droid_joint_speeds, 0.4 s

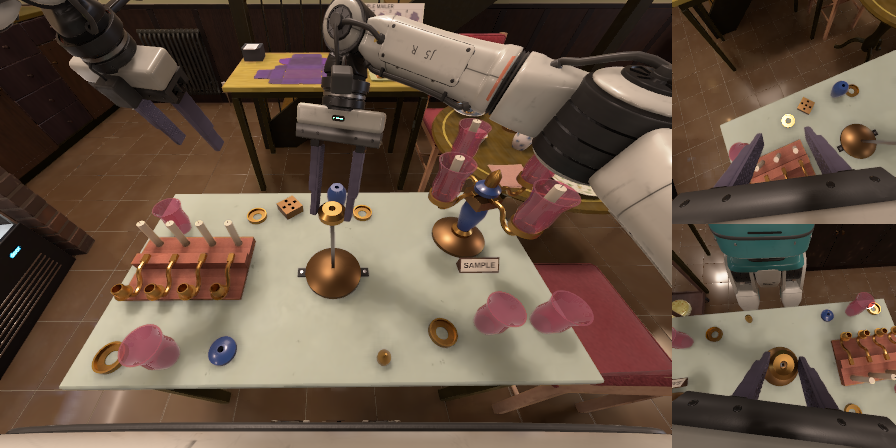R joints 94 5 -86 59 -65 105 -107, 446 8 235, -41 11 -91, 26 97 0, 51. L joints 99 51 -79 92 -93 88 26, 573 269 298, 36 -10 -93, -26 -97 0, 75. Torso joints 347. Base. Head 0 50. Camera 147 0 552, 64 0 -77, 0 -100 0

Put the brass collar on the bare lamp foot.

[-0.04, 0.01, -0.02, 0.01, -0.03, -0.04, -0.01, 0.65, 0.00, 0.00, 0.00, 0.00, 0.00, 0.00, 0.00, 0.41, 0.000, 0.000, 0.000, 0.000, 0.00, 0.00]
